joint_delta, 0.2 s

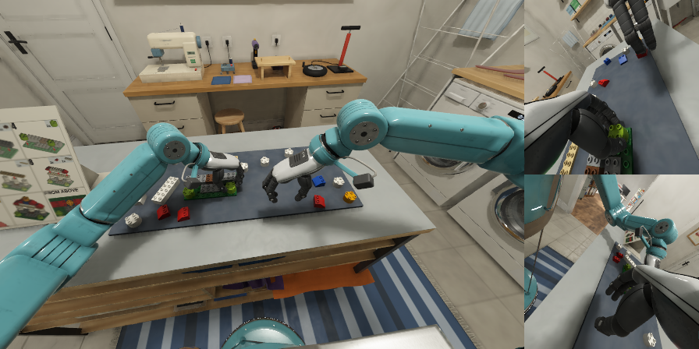R joints 96 51 -87 122 95 -55 -11, 411 -99 962, 0 0 -100, 18 98 0, 42, tips 15 18 124, 24 75 125, 7 75 125. L joints 60 24 -48 101 59 -78 -3, 514 44 903, -3 -2 -100, -52 86 0, 24, tips 16 -26 124, 24 -64 125, 6 -65 125. Torso joints 262. Base. Head -7 47. Camera 165 -9 1316, 68 -8 -73, -12 -99 0

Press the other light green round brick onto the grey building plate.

R500500500500500500500501t500500500i500500500m500500500 L497502500503499502500485t503476492i497518493m500508497 E501500
